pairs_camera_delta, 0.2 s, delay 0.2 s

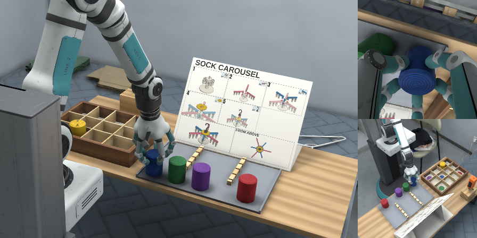R -75 110 1645, 5 81 58, -47 -50 73, 49, tips 0 -33 146, 31 -11 146, 19 26 146, -19 26 146, -31 -10 146. Camera 1257, 6 -89 -46

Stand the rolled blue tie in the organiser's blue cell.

position x=+3 y=-40 z=-20 grip=-15 thumb thumb_x=+0 thumb_y=+8 thumb_z=-3 index index_x=-13 index_y=+5 index_z=-5 middle middle_x=-8 middle_y=-11 middle_z=-5 ring ring_x=+8 ring_y=-10 ring_z=-5 little little_x=+13 little_y=+4 little_z=-5
